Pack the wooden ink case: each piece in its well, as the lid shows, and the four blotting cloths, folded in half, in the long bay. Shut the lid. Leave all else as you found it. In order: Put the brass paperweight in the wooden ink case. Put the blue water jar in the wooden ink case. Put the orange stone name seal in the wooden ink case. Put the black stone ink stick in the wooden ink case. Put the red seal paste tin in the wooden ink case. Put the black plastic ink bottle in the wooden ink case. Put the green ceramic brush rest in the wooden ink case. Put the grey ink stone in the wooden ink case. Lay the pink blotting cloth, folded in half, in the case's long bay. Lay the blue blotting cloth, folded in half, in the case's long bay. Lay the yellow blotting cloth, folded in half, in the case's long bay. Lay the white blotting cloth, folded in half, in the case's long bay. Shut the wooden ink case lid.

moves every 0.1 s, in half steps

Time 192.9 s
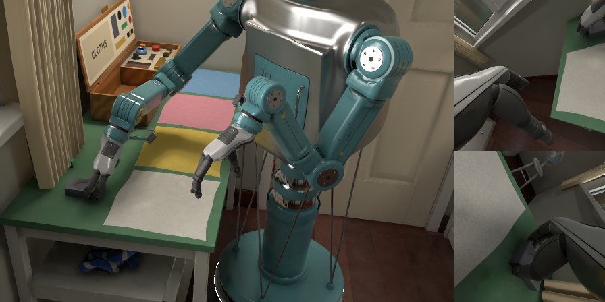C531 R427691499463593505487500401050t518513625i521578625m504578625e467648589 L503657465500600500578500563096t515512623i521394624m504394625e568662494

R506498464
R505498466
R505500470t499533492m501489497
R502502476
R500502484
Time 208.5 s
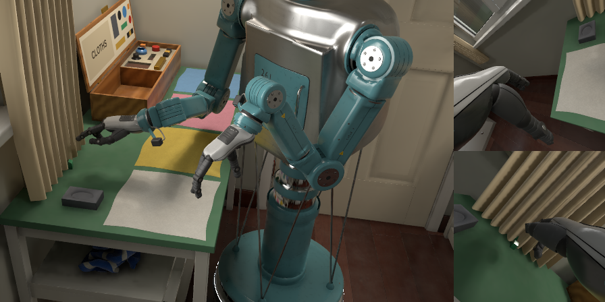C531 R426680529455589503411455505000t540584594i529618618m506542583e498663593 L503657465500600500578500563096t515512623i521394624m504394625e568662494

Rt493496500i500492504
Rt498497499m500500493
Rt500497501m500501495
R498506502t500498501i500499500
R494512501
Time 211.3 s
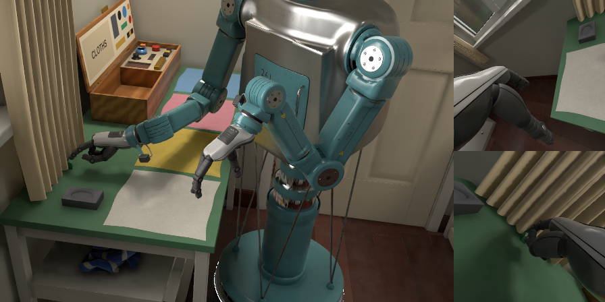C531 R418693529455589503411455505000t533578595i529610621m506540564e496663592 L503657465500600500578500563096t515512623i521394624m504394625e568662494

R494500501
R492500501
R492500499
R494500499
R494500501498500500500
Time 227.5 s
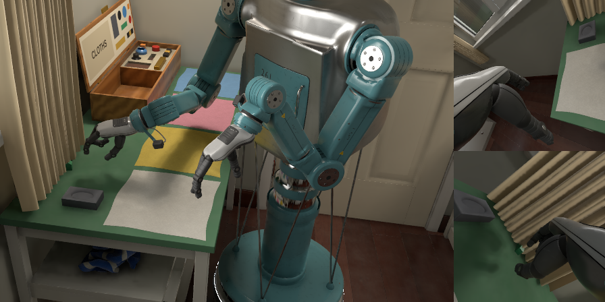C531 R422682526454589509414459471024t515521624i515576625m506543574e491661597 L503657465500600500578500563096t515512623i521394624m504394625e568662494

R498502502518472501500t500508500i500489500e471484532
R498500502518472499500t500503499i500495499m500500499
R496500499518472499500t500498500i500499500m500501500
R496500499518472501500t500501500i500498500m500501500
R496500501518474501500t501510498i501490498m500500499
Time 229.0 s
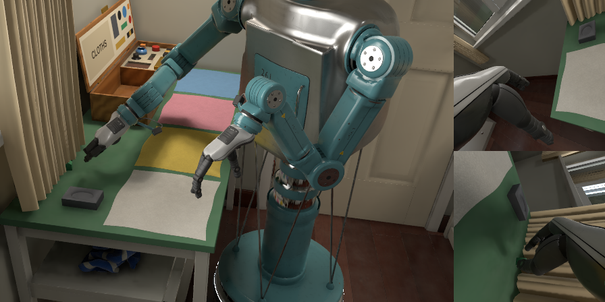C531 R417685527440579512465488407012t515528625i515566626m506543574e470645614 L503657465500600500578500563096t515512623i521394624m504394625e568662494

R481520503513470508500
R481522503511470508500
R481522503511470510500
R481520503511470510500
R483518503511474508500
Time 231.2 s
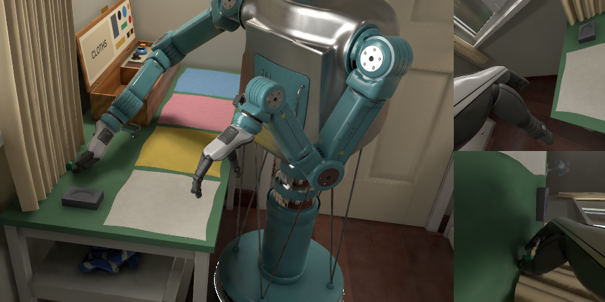C531 R407693527429570498503500400012t515528624i515566626m506543574e462636617 L503657465500600500578500563096t515512623i521394624m504394625e568662494

R492502501
R492502501
R490502500
R488502500
R490502500i499500499
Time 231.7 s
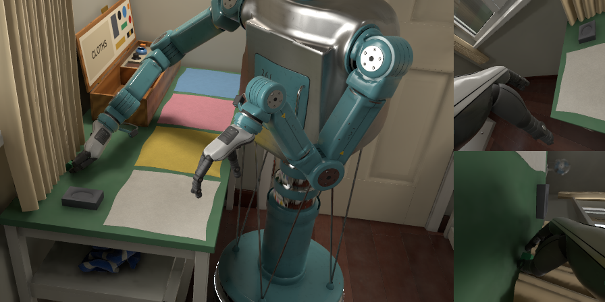C531 R405693527429570498503500400012t515528624i515566626m506543574e461635616 L504657465500600500578500563096t515512623i521394624m504394625e568662494

R490502500
R490502502
R492502501i500501500
R500502500
Rt500499500
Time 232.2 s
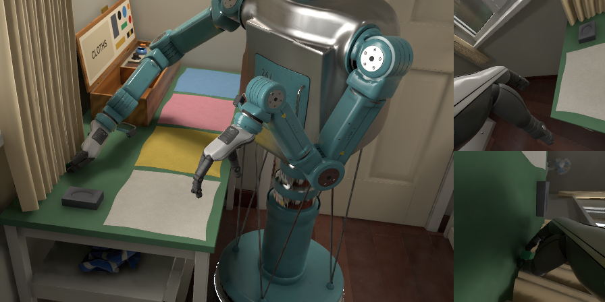C531 R404693527429571498503500400012t515528624i515566625m506543574e461635615 L504657465500600500578500563096t515512623i521394624m504394625e568662494

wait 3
Rt501498501
Ri500498501
Rt501504499i501497499
Rt502514496i502488496m500500497
R498500500t502523492i503480492
R498500498i503482494m500500497
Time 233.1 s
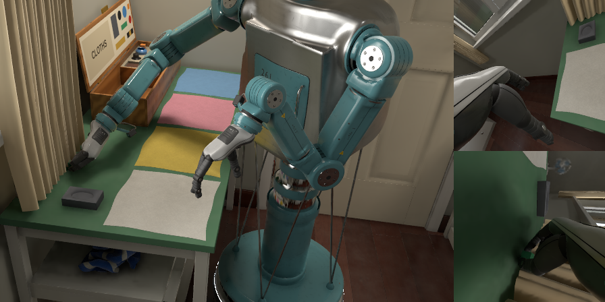C531 R404694528429571498503501400005t515532623i516559623m507543572e461635616 L503657465500600500578500563096t515512623i521394624m504394625e568662494

R497500495t503522492i503484494m500500497
R500500500500500500500t503521493i503485495m500500497
R500500498m500500497
Rm500500497
Rm500500497
hold
Rm500500497
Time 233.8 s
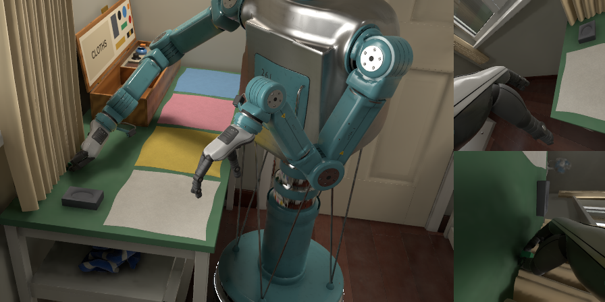C531 R403693528429570499503501400004t516532624i517559624m507544566e461635616 L503657465500600500578500563096t515512623i521394624m504394625e568662494

R501502496t501519493i501486495
R503502494t500514496i500491497m500501498
R505500495t500511497i500494498m500501498
R507500497t501509498i501496499
R510498498t501507498i500499499m500501499
R514498498t501505499i500499500
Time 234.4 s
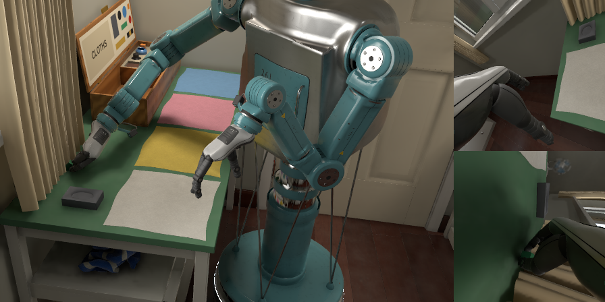C531 R405693527429571498503501400006t515532624i516561624m507545562e461635616 L503657465500600500578500563096t515512623i521394624m504394625e568662494

R516500499t501501500i499500500m500500501
R516500500t500499500m500499502
R516500500t500501500i501497500m500499503
R516500500m500499503
R516500500m500500503
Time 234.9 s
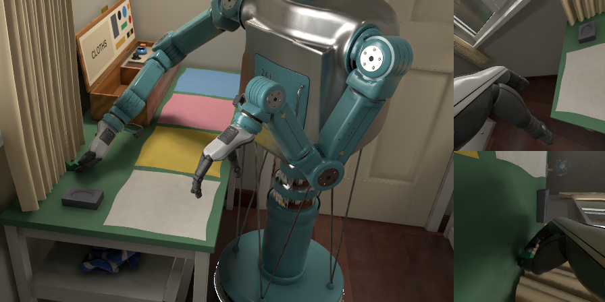C531 R409693527429571499503501400006t515531624i516562625m507544565e463636617 L503657465500600500578500563096t515512623i521394624m504394625e568662494

R516500499
R516500500t500503499i500498499m500500502
R518500501
R518500501t500502500
R516500499m500500501
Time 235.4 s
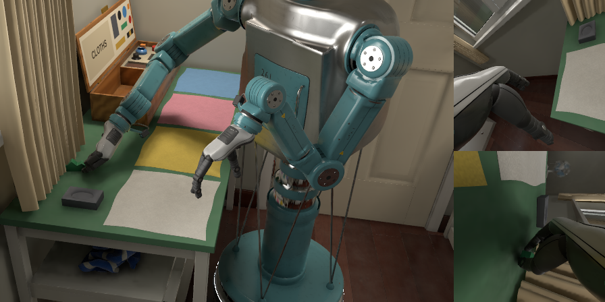C531 R413693527429571498503501400006t515532624i516562625m507544568e465637619 L503657465500600500578500563096t515512623i521394624m504394625e568662494

R516500499i500497500
R516500500t500503499
R516500500
R516500500
R516500500t499502500i500498500
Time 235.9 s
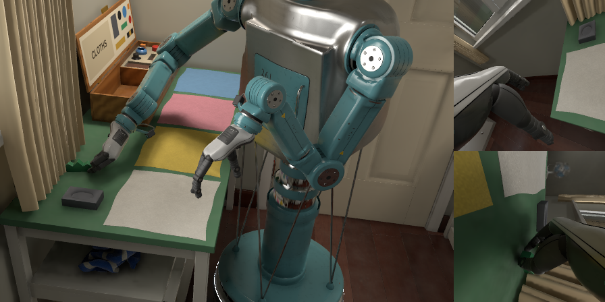C531 R417693527429571498503500400006t515532624i516562625m507544568e466638620 L503657465500600500578500563096t515512623i521394624m504394625e568662494

R516500500t499501500i500499499m499500501
R518500499m499500502
R516500499t500501500i500499500
R516498500m500500502
R514498500i500499500m500500502
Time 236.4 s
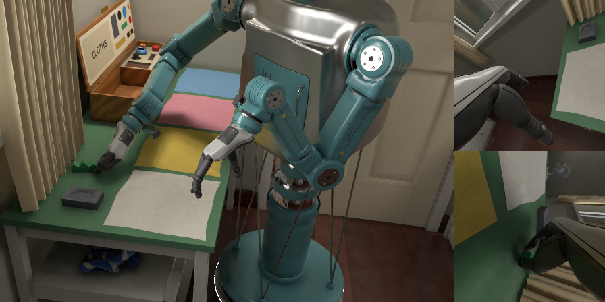C531 R422693527429571498503501400006t515532624i515563626m506543570e468640621 L503657465500600500578500563096t515512623i521394624m504394625e568662494

R512500500i500499500m500500502
R510500500m500500502
R506500501
hold
hold
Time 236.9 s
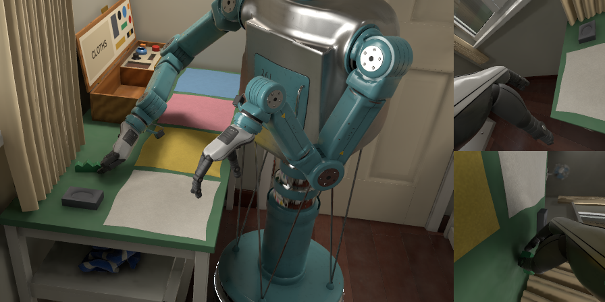C531 R424693527429571498503500400006t515532624i515563626m506543572e469640621 L503657465500600500578500563096t515512623i521394624m504394625e568662494

R500500500
Rt500501500i500500499
Rt500499500i500501500
hold
Rt500498500i500502500
Rt500497500i500503500
Rt500492500i500507500m500500501
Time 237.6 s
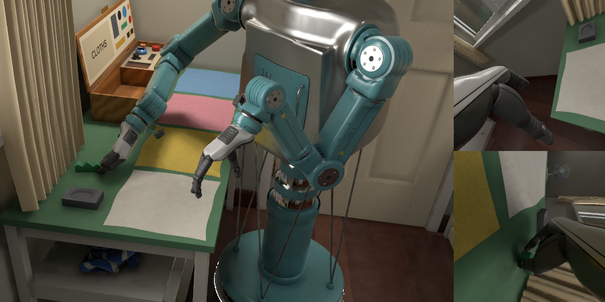C531 R424693527429571498503501400009t515530625i515565625m506543573e469640621 L503657465500600500578500563096t515512623i521394624m504394625e568662494

Ri500507500
Rm500500501
Rm500500501
hold
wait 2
R500494500
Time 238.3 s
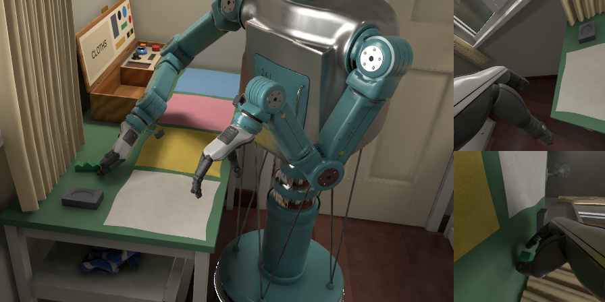C531 R424693527429571498503501400019t514523624i516572625m506543574e469640621 L503657465500600500578500563096t515512623i521394624m504394625e568662494

R500486500
R498478500500498498500
R496474499499498494500
R494478499500498486500
R490482500501496480500
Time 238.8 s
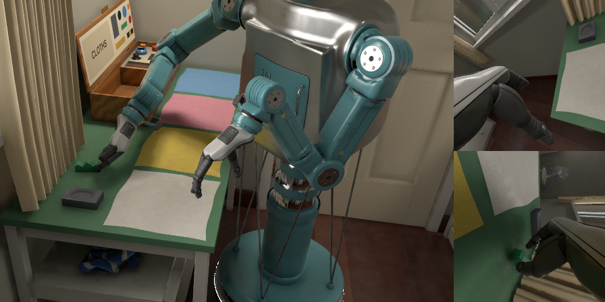C531 R424688527434575498504501400019t515523624i516572625m506543574e465636622 L503657465500600500578500563096t515512623i521394624m504394625e568662494

R488484498502496476500
R488486498502496476500
R486486500502496474500
R486486500502496474500
R486486500502496474500
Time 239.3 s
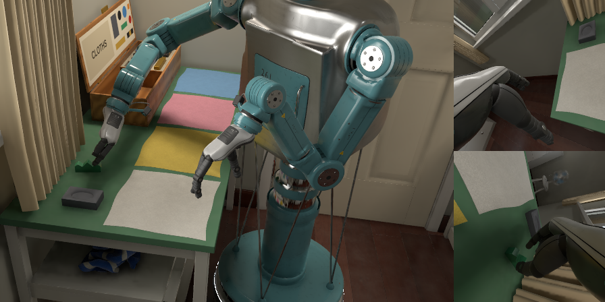C531 R421684527452588497508501400019t515523624i516572625m506543574e457627621 L503657465500600500578500563096t515512623i521394624m504394625e568662494

R488486498500496476500
R488486500499496478500
R490488500501496480500
R494492499500496486500
R496494497499498492500
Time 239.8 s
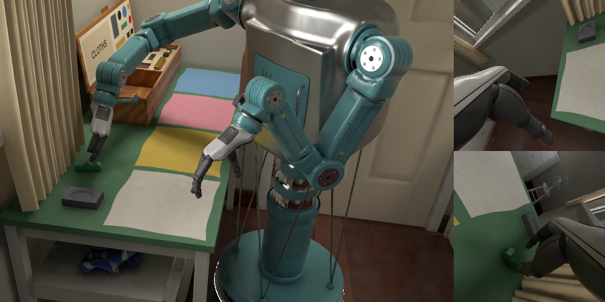C531 R419682527467594496512500401019t515523624i516572625m506543574e453622618 L503657465500600500578500563096t515512623i521394624m504394625e568662494

R498498500501500496500
R498498500500500498500
hold
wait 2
Rt500497501i500502501m500500502
Rt500489502i501511502m499500514
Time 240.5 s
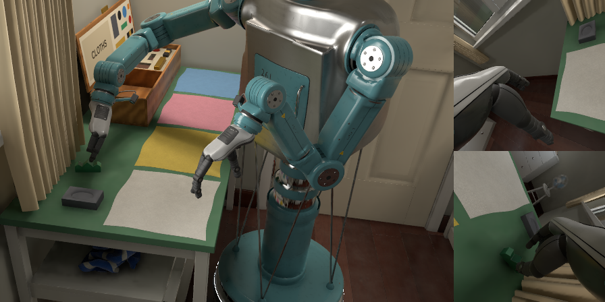C531 R419681527469595496512500401022t514521625i516573626m506543575e453622618 L503657465500600500578500563096t515512623i521394624m504394625e568662494

Rt500477501i502523501m498517537
Rt501471498i504528498m497548547
Rt501475497i502522497m499559536
Ri504513497m500541516
Rm501521501
